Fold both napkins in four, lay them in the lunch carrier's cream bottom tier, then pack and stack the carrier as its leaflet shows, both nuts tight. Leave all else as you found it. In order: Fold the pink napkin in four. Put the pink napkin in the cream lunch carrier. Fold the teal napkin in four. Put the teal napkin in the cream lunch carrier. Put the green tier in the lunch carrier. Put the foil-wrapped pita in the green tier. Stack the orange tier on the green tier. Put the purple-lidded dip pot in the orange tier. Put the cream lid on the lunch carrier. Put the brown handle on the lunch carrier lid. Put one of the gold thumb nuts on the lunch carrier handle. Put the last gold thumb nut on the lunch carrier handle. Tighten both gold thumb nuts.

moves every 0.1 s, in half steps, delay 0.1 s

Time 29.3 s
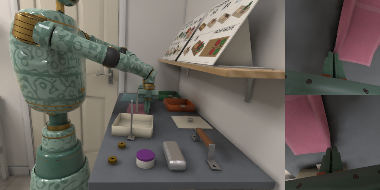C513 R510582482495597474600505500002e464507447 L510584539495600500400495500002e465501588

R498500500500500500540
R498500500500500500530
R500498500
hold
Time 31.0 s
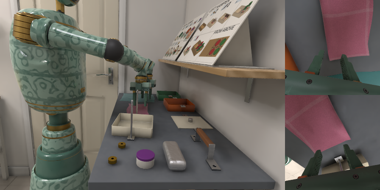C513 R499573486500598483593493465052e469500432 L510574530498600500410498544040e467498586

R437502520515558487500e505486478 L501500460498564500500
R441504522515558487500 L501502460500564500500
R450502527513556487500 L501500460500564500500
R460500537513556487500 L503500460498564500500
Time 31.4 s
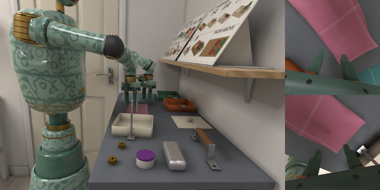C513 R486574491506600492570490429052e470496427 L511574522497600500440498580040e470501579

R473500544515558487500 L503500460498564500500
R491500551515558487500 L502504464498562500500e510506469
R502500558515558487500 L500510468498560500500
R510504559513556485500 L501522478498538500500
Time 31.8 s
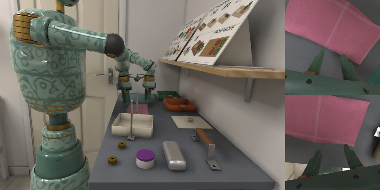C513 R481574499514599498534493406052e470495432 L511575514496600500483499598040e472503572

R510510553511550487500 L499534488500516500500
R506522536509532491500 L502524496
R503530516 L500508496
R500522504
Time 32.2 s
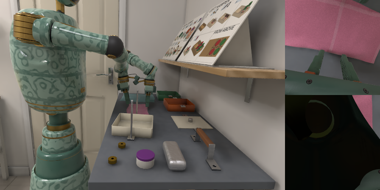C513 R483577510522598500500500400052e468497442 L511580511496600501501499600040e473507568

hold
hold
hold
R500504500500502500500 L498502500
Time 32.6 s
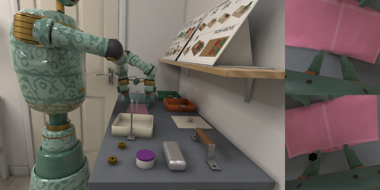C513 R483580511522598500500500400052e468499443 L512580510496600501500499600040e473507568

R500518504498506500500 L500512502498504498500
R501530510498508500500 L500522502498508498500
R501532510500508498500 L498526502
R500524504 L498522500500504500500
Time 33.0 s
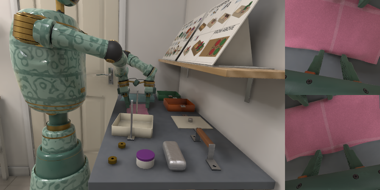C513 R483583511522598499497499400052e466502445 L512583511497600500503500600040e472508568

R500516498 L500516500
R500510498500500500500 L500510500
R498508500 L500506500
R498508500500500500497 L500504500
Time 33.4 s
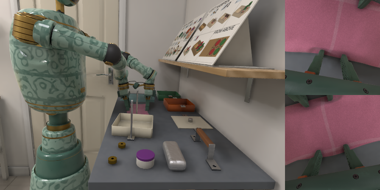C513 R483587512523597499495500400052e465504447 L512586511497600500505500600040e472510567

R498506498500500500490 L500504500
L500506500
R500506498498500502509 L500506500
L500508500
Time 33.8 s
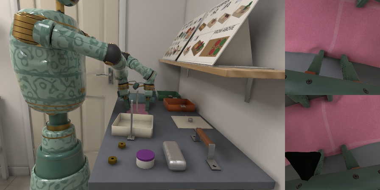C513 R483587512523597499495500400043e466504446 L512587511497600500505500600040e471511567

hold
R500506502500500500500
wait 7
L500506500
hold
hold
R500504502502500500500
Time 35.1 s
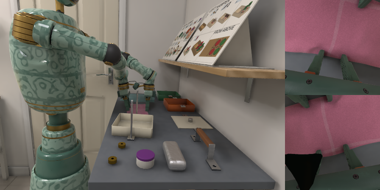C513 R483587512523597499494500400051e466504446 L512587511497600500505500600040e472511567

hold
R500506502 L500508500
R500506500500500500497
R500506502500500500496
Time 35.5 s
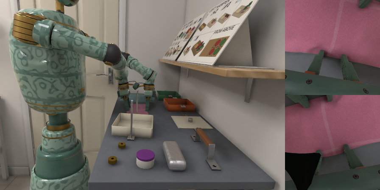C513 R483587512523597499494500400052e466504446 L512587511497600500505500600040e472511567

hold
R500506500500500502503
hold
hold
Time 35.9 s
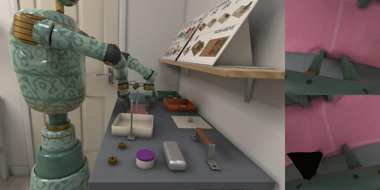C513 R483587512523597499494500400051e466504446 L512587511497600500505500600040e472511567

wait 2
R500506500500500500490 L500506500500500500490
R500506500500500500490 L500506500500500500490
R500506498500500500490 L500508500498500500490
R500506498500500500490 L500508500498500500490
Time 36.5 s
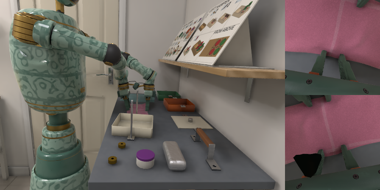C513 R483587512523597499494501400041e466504446 L512587510497600500505500600031e472511567

R500506498500500500493 L500506500500500500500
L498506498500500500497
hold
L498508500
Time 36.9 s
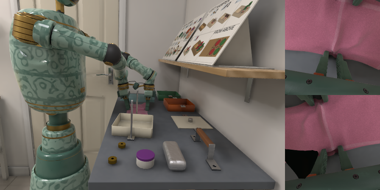C513 R483587512523597500495501400027e466504446 L512587511497600500505500600019e471511567

R500506498498500506500
R500508498499500516500
R500508498501500522500
R500506498502500524500
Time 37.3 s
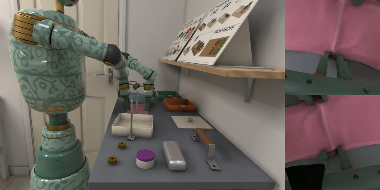C513 R483587512518598499494501400027e465505446 L512587511497600500505500600019e471511567

R500506498501498520500
hold
hold
hold
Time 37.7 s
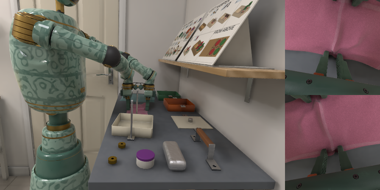C513 R483587512506600501495501400026e465507446 L512587511497600500505500600019e471511567

R500504498500500500490 L498506500500500500490
R500506498500500500490 L498508500500500500490
R500506500500500502492 L500508500500500500495
R500506502500500502492 L498508500500500502495
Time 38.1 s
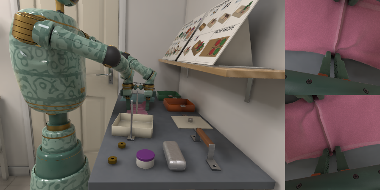C513 R483587512506600500495501400008e465506446 L512587511497600500505500600008e471511567

R500504502500500500495 L498508500
hold
R500506500
hold
hold
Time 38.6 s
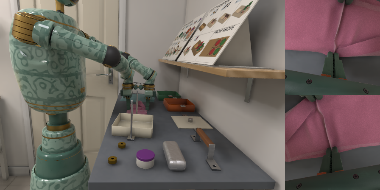C513 R483587512506600500495500400002e465507446 L512587511497600500505500600002e472511567

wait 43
R500490500 L498492500
R500476500 L498478500
R500468500 L500470500
R496470500 L498472500
R498482500 L498482500
